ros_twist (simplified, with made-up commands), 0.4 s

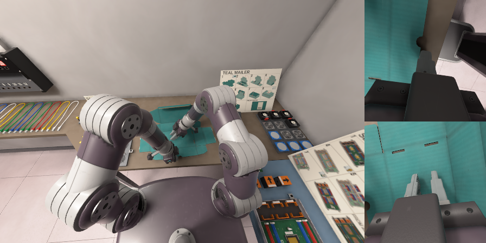R 424 19 870, -2 55 -84, 100 3 0, 25. L 273 10 879, 1 -27 -96, -100 -5 1, 0. Base. Head -5 52. Camera 14 -7 1543, 61 -5 -79, -9 -100 0

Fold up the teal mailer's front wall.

right_twist: {linear: {x: 0.000, y: 0.000, z: 0.000}, angular: {x: 0.00, y: 0.00, z: 0.00}}
right_gripper: {position: 0.025}
left_twist: {linear: {x: 0.013, y: 0.017, z: -0.021}, angular: {x: 0.00, y: 0.00, z: 0.00}}
left_gripper: {position: 0.000}
cmd_vel: {linear: {x: 0.000, y: 0.000}, angular: {z: 0.000}}
head: {pan: 0.00, tilt: 0.00}
